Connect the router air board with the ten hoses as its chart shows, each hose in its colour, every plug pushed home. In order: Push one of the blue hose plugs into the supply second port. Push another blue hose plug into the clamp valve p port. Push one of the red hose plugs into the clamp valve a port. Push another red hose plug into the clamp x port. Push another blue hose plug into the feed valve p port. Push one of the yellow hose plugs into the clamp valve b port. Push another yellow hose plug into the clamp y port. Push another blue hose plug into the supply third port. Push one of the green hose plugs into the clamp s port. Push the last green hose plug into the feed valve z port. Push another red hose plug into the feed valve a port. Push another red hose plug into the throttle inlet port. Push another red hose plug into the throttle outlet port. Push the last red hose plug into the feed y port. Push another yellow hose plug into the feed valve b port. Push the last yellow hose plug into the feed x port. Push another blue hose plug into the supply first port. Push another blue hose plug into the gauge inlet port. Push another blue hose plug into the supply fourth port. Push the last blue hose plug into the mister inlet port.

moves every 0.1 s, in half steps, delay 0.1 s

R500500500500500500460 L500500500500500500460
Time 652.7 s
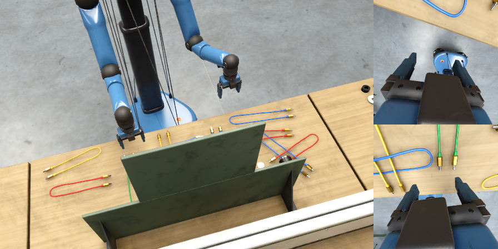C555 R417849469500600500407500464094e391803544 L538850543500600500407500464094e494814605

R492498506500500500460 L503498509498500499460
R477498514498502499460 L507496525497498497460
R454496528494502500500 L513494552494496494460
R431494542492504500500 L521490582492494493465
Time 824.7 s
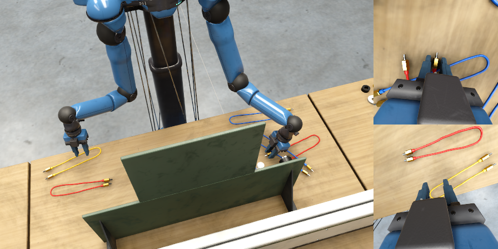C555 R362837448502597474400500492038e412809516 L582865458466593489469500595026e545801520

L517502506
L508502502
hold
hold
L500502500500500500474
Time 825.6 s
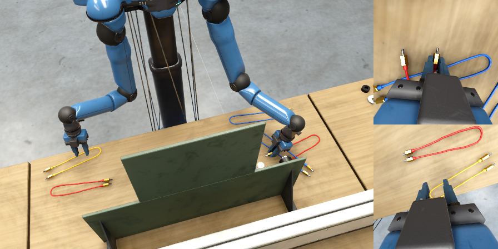C555 R362837448502597474400500492038e412809516 L585866458466593489469500595016e547800519

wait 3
L500490500
L504474501
L514450503496500499500
L529432507493498496500
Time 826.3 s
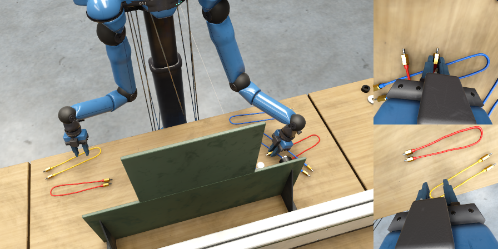C555 R362837448502597474400500492038e412809516 L585863459466593489468500595016e547800519

L550420515489496493500
L569416520484496490500
L575412521481494487500
L574406519481492487500
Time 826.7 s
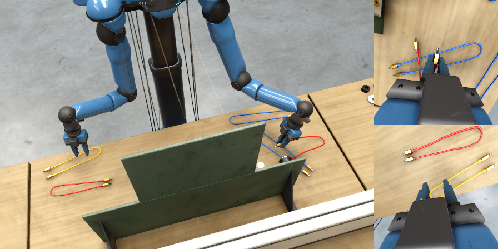C555 R361837448502597474400500492038e412809516 L595846461471594480466510594016e549800522

L561400518479488484500
L550392515476486481500
L540386512474484481500
L538384512474484481500
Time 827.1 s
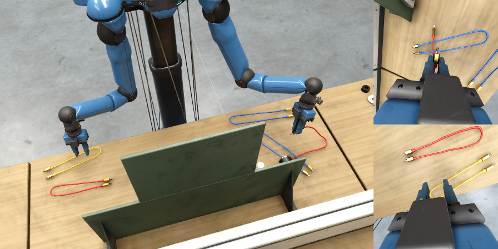C555 R362837448502597474400500492038e412809516 L611821466488591460460533586016e554799526

L538384514473484483500
L538384514471484484500
L538386512471486484500
L534394511475488485500
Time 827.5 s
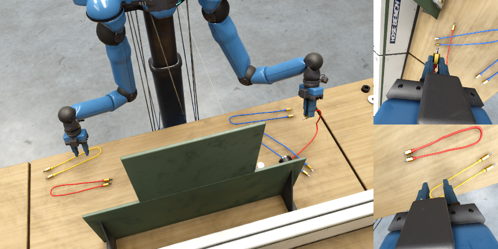C555 R361837448502597474400500492038e412809516 L618798468504582443457552573016e558798528

L525420508480490489500
L515450506487494493500
L506476501493498496500
hold
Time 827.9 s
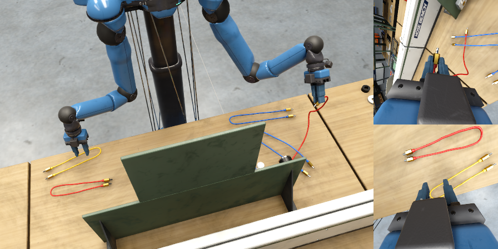C555 R362837448502597474400500492038e412809516 L624781470515572433457566561016e563796529

hold
hold
hold
hold
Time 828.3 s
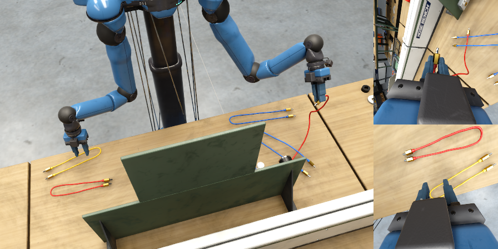C555 R362837448502597474400500492038e412809516 L624780470515571432457567560016e563796529

hold
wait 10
L510490511500496500500
L523480524498490500500
L539466543496484501500
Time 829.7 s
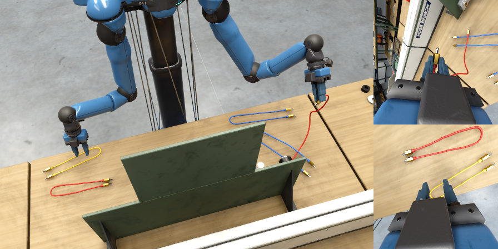C555 R362837448502597474400500492038e412809516 L625779471516571432456567560016e564795529

L553454559493480502500
L561446569491476502500
L564444572491474502500
L562444572491476502500
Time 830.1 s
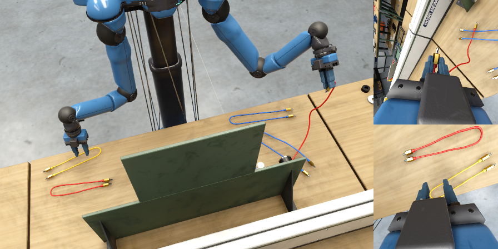C555 R362837448502597474400500492038e412809516 L635770483525568431447569549016e571792534

L557448566491478502500
L543462548492482500500
L527476530494488499500
L511488513
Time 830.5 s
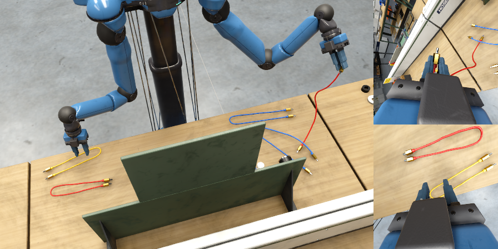C555 R362837448502597474400500492038e412809516 L647759497535564432439571535016e579786541

L503496503
hold
hold
hold
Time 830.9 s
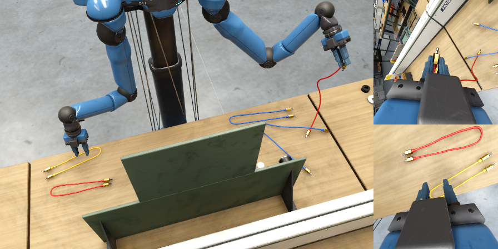C555 R362837448502597474400500492038e412809516 L649758498537563432439572533016e580785541

hold
L498484500498500501500
L498466500494500500500
L498438500490502499500
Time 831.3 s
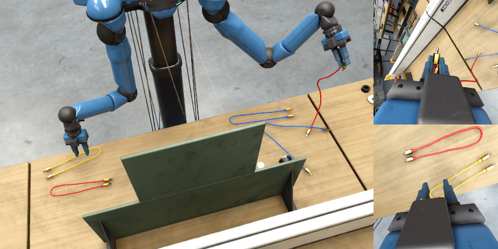C555 R362837448502597474400500492038e412809516 L649757498537563431438572532016e581785541

L499414498485504500500
L499402498483504502500
L498398500483502502500
L499400498484502500500
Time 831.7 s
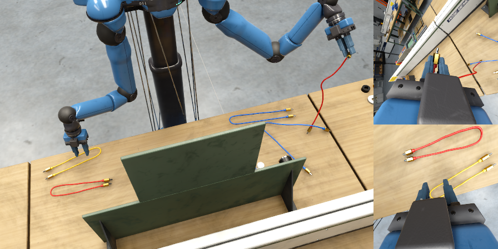C555 R362837448502597474400500492038e412809516 L649740498535556425438574526016e589776543

L499408498484502500500
L499430498487502501500
L498456500492502500500
L500478500
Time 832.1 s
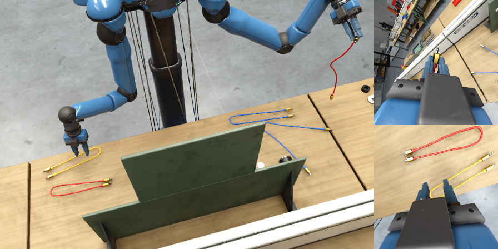C555 R362837448502597474400500492038e412809516 L649721497534547419438576519016e596766545

hold
hold
hold
hold
